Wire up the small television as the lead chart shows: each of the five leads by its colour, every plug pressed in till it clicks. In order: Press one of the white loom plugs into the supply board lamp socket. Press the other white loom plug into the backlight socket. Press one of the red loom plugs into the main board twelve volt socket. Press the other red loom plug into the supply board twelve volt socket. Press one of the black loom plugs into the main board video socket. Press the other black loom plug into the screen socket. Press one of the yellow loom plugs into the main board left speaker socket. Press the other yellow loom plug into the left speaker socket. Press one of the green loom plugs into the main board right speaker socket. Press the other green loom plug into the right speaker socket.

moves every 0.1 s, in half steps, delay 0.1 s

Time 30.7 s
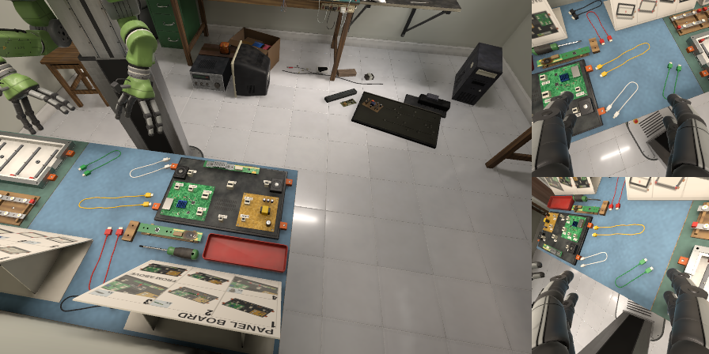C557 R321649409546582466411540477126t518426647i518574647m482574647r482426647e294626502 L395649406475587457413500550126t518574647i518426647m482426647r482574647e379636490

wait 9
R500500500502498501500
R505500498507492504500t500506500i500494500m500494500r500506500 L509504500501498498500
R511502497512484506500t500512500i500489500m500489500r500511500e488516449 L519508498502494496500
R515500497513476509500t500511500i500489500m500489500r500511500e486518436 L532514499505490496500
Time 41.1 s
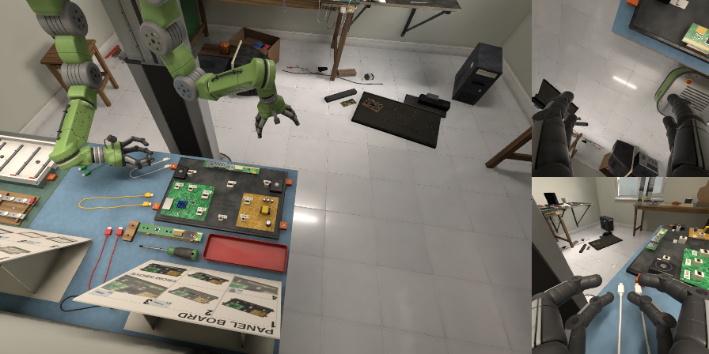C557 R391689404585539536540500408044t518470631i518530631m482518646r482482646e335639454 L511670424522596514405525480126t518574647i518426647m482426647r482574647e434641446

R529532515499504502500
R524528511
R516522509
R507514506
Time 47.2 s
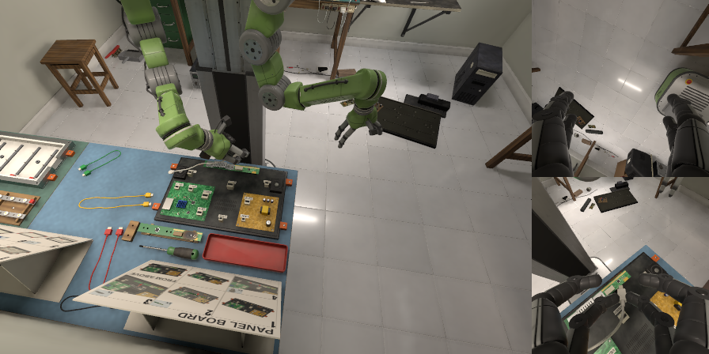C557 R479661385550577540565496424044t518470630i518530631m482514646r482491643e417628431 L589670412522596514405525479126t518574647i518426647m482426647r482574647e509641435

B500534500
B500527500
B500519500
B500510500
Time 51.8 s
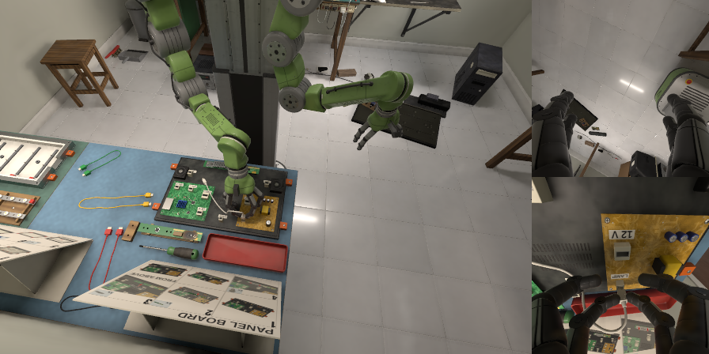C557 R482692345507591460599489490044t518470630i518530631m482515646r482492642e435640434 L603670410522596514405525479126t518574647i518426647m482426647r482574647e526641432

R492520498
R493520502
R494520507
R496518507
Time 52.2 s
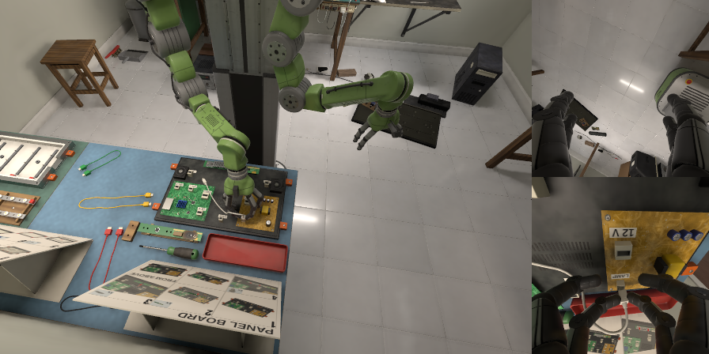C557 R482693344507591459599488490044t518470630i518530631m482516645r482493641e435641434 L603670410522596514405525479126t518574647i518426647m482426647r482574647e526640432

hold
hold
R495516503
hold
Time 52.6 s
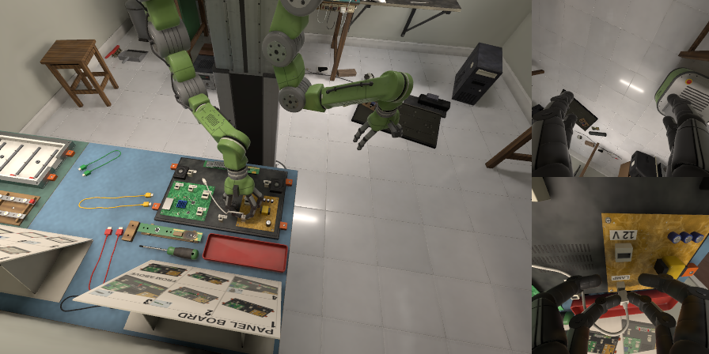C557 R482693345507591459599488490044t518470630i518530631m482516646r482494640e435641435 L603670410522596514405525479126t518574647i518426647m482426647r482574647e526641432

hold
R494518500
R492518498
R493518502
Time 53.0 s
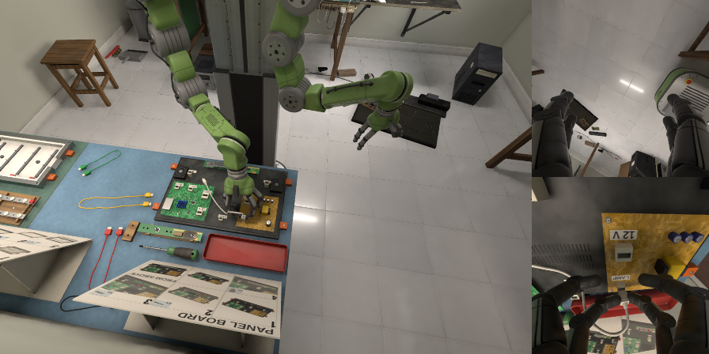C557 R482694344507591459599488490044t518470630i518530631m482516646r482494640e435641434 L603670410522596514405525479126t518574647i518426647m482426647r482574647e526641432

R494518505
R496518507
hold
hold
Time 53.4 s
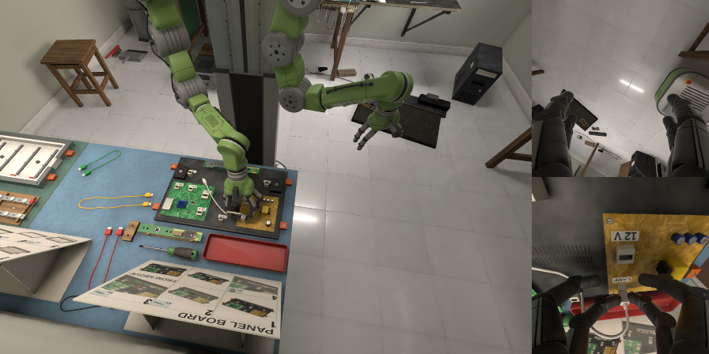C557 R481695345507591459599488490044t518470630i518530631m482516646r482494640e435641435 L603670410522596514405525479126t518574647i518426647m482426647r482574647e526641432

R495514503
R496514501
hold
hold
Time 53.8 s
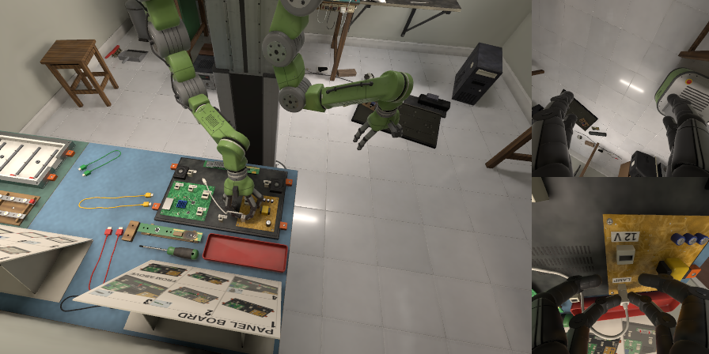C557 R481695345507591459599488490044t518470630i518530631m482516646r482494640e435641435 L603670410522596514405525479126t518574647i518426647m482426647r482574647e526641432

Rm500501499r500494502
Rm500507500r500487502
Rm500509500
Rm500509500r500487502
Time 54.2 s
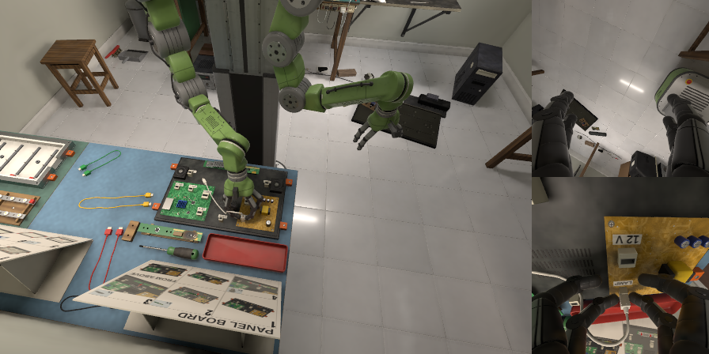C557 R481696345506591460599489490044t518470630i518530631m482520645r482487642e435641435 L603670410522596514405525479126t518574647i518426647m482426647r482574647e526641432

Rm500501500r500496502
Rm500496501r500501503
Rm500494501r500504503
hold
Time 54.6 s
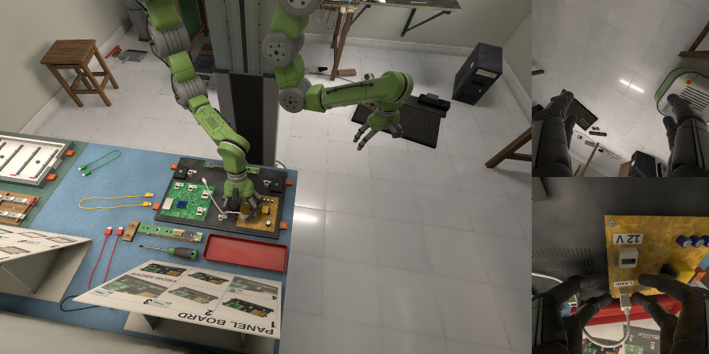C557 R481697345506592460599489490044t518470630i518530631m482523646r482481644e435641434 L603670409522596514405525479126t518574647i518426647m482426647r482574647e526641432

hold
R498492506
R499484510r500501501
R500472515
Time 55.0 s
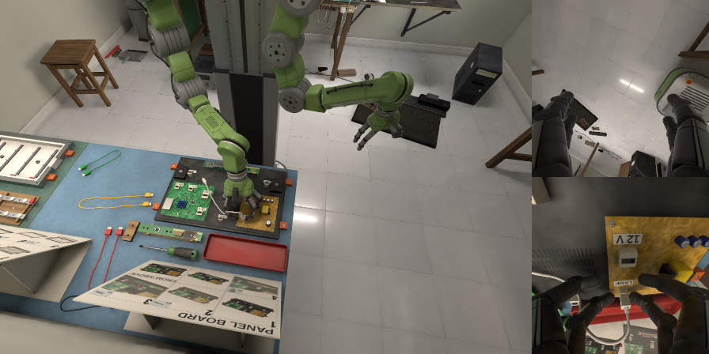C557 R481696345506592460599489490044t518470631i518530631m482520646r482483646e435641435 L603670409522596514405525479126t518574647i518426647m482426647r482574647e526641432

R500458521
R501438525
R502424530
R502418530
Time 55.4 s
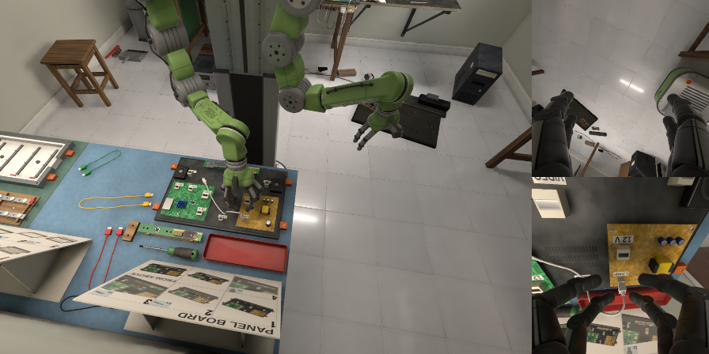C557 R482685349507591460599489490044t518470630i518530631m482520647r482484647e434640437 L603670409522596514405525479126t518574647i518426647m482426647r482574647e526641432

R500418527
R501436519
R500460513
R500480506
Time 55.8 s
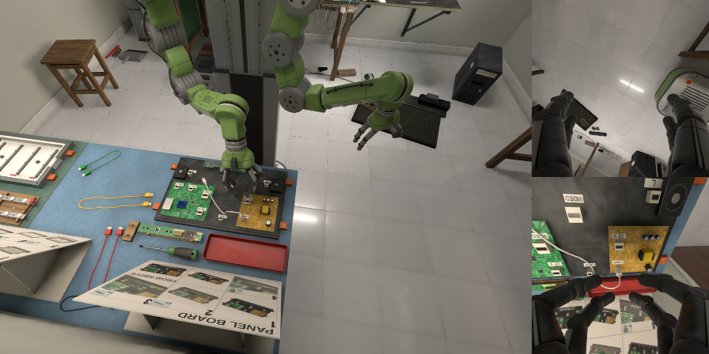C557 R482670354507591460599489490044t518470630i518530631m482520647r482484647e434639438 L603670410522596514405525479126t518574647i518426647m482426647r482574647e526641432

hold
R498500501
hold
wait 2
B500502500
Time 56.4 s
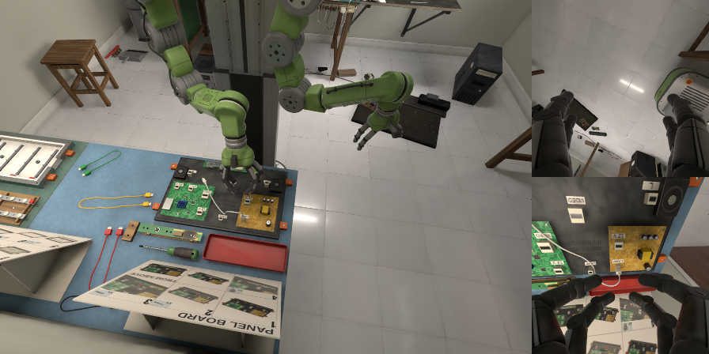C557 R482669355506592460599489490044t518470630i518530631m482520647r482484647e434638437 L603670409522596514405525479126t518574647i518426647m482426647r482574647e526641432

B500509500
B500518500
B501528500
B501537500
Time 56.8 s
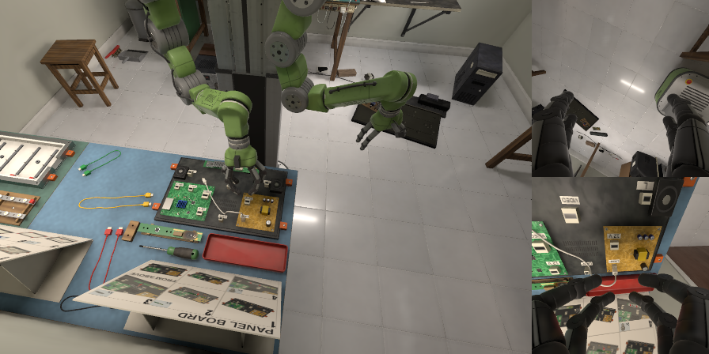C557 R486669354507592460599488490044t518470630i518530631m482520647r482484647e438638437 L607669409523596514406526479126t518574647i518426647m482426647r482574647e530641431

B501545500
B500551501
B501556501
B501559500
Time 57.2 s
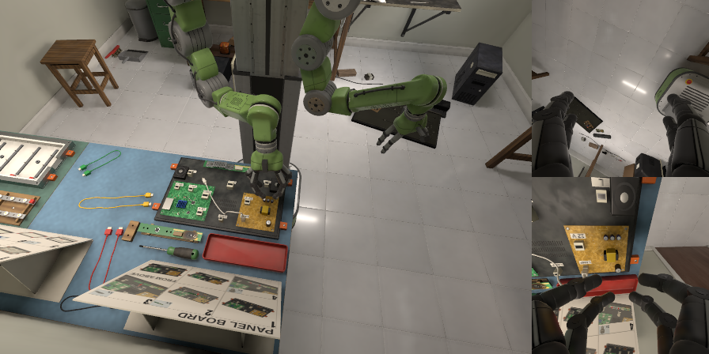C557 R506669351507592461599489490044t518470630i518530631m482520647r482484647e456638434 L628670406522596514405525479126t518574647i518426647m482426647r482574647e547641428

B501560500
B501558500
B501556500
B501553500
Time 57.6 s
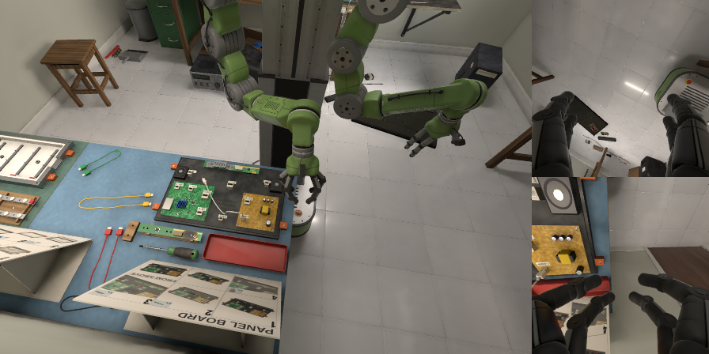C557 R531669346506592460599489490044t518470630i518530631m482520647r482484647e480638430 L653670401522596514405525479126t518574647i518426647m482426647r482574647e572641424

R495498503500500500500 B501548501
B501541501
B500533500
B500523500
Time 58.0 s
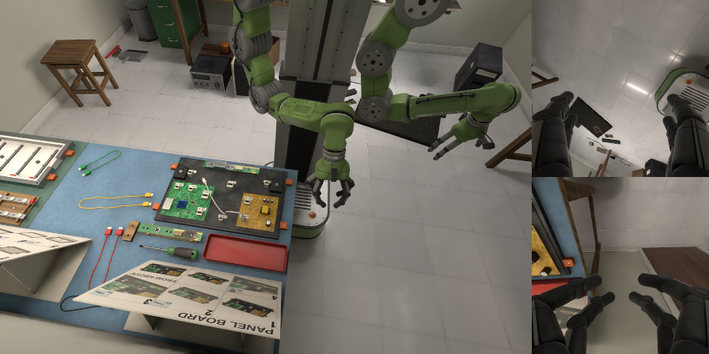C557 R551669343506592461599489490044t518470630i518530631m482520647r482484647e501638426 L672670398522596514405525479126t518574647i518426647m482426647r482574647e592641421

B500513500
hold
hold
hold
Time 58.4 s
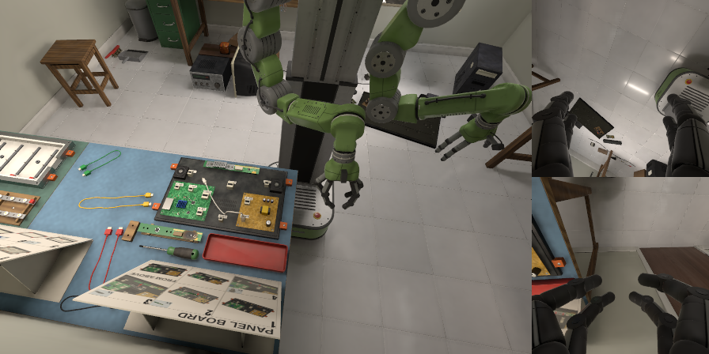C557 R555669343506592461599489490044t518470630i518530631m482520647r482484647e507638425 L676670398522596514405525479126t518574647i518426647m482426647r482574647e599640420

hold
hold
R493500504504498501500
R475498507508496500500
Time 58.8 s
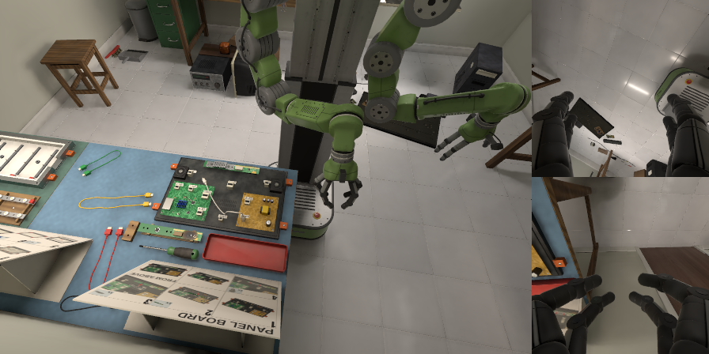C557 R555669343506592461599489490044t518470630i518530631m482520647r482484647e507638425 L676670398522596514405525479126t518574647i518426647m482426647r482574647e599641420

R450498512513492500500
R430498519519488499500
R407500525527484502500
R394498527532482503500
